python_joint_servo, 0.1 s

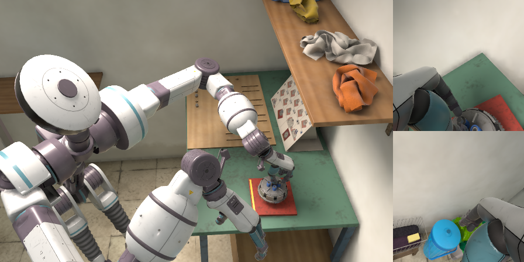R joints 108 14 -58 105 52 -114 70, 687 100 458, 0 0 -100, 100 0 0, 119, tips 21 -14 152, 30 130 154, 6 130 155. L joints -5 81 17 121 40 -75 81, 560 580 125, 0 -1 -100, -69 -73 0, 7, tips 21 -39 153, 23 -77 155, 9 -54 93. Torso joints 474. Base. Camera 959 -336 1351, -50 52 -69, 75 66 -4
right.servo_j([1.891, 0.251, -1.017, 1.828, 0.902, -1.983, 1.225])
right.gripper.move(0.119)
right.move_thumb(0.021, -0.014, 0.152)
right.move_index(0.030, 0.130, 0.154)
right.move_middle(0.006, 0.130, 0.155)
left.servo_j([-0.082, 1.405, 0.290, 2.105, 0.702, -1.317, 1.420])
left.gripper.move(0.007)
left.move_thumb(0.021, -0.039, 0.153)
left.move_index(0.023, -0.077, 0.155)
left.move_middle(0.009, -0.054, 0.093)
torso.move(0.474)
base.move(0.000, 0.000, 0.000)

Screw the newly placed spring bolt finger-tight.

right.servo_j([1.890, 0.253, -1.016, 1.829, 0.903, -1.982, 1.225])
left.servo_j([-0.003, 1.582, 0.107, 2.098, 0.759, -1.326, 1.699])
left.move_thumb(0.022, -0.038, 0.154)
